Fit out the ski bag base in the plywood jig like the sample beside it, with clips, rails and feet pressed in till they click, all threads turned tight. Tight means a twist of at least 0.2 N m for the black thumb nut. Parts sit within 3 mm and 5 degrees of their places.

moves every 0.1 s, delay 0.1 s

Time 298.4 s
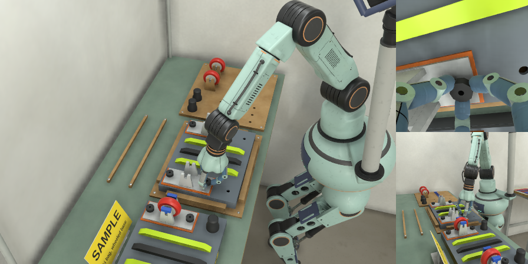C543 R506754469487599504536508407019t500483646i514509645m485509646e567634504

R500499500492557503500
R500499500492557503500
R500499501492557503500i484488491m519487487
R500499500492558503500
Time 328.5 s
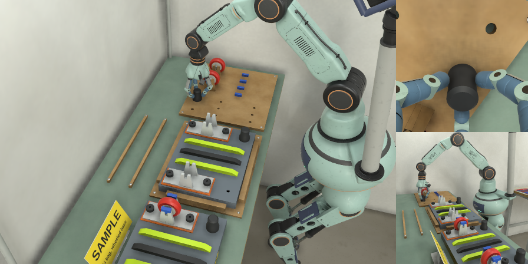C543 R497759592499600500406500533032t500476647i521512647m479512647e557644557

Rt500502500i496497500m502499500
Rt500508497i490494495m511494495
Rt500524487i471484480m529483479
Rt500536475i459476462m542476460
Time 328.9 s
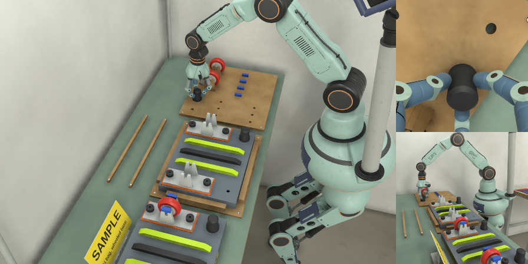C543 R497759592499600500406500533027t500479647i519511646m482511647e557644557

R500499500t500538472i457475457m544475455
R500493500i457476458m543475456
R500485500t500536474m543474457
R501475497
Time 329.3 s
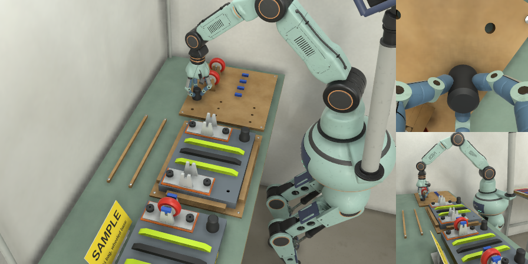C543 R497757592499600500406500533024t500481645i518511645m483511646e558643557

R501466492
R504461480
R506462469
R508467459
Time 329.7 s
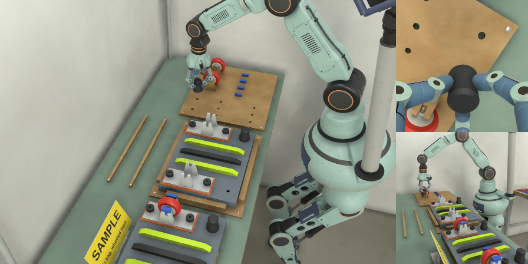C543 R499742586499600500406499533024t500481645i518511645m483511646e564636552

R509472451
R510479446
R511485444
R511489443
